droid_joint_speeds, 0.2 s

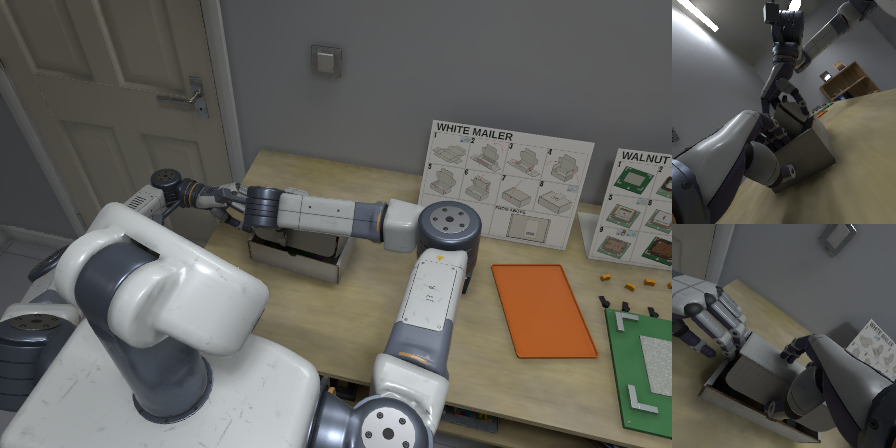R joints 90 10 -97 98 45 -88 97, 569 50 101, 14 -2 -99, 98 -11 14, 70, tips 15 3 124, 23 88 125, 7 88 125, -10 40 66, -22 39 60. L joints 50 35 -47 55 143 -83 -96, 586 153 58, -4 -78 -63, 4 63 -78, 30, tips 15 -24 124, 21 -69 126, 4 -69 126, -13 -70 122, -27 -72 109. Torso joints 537. Base. Camera -140 -211 894, 67 15 -72, 24 -97 2

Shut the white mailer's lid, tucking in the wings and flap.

[-0.01, -0.01, 0.00, -0.02, 0.00, 0.01, 0.00, 0.43, 0.000, 0.006, 0.003, 0.000, 0.000, 0.000, 0.000, 0.000, 0.000, 0.000, 0.000, 0.000, 0.000, 0.000, 0.000, 0.00, 0.00, 0.00, -0.01, 0.00, 0.00, 0.00, 0.84, 0.000, 0.000, 0.000, 0.000, 0.000, 0.000, 0.000, 0.000, 0.000, 0.000, 0.000, 0.000, 0.000, 0.000, 0.000, 0.000, 0.000, 0.000, 0.00]
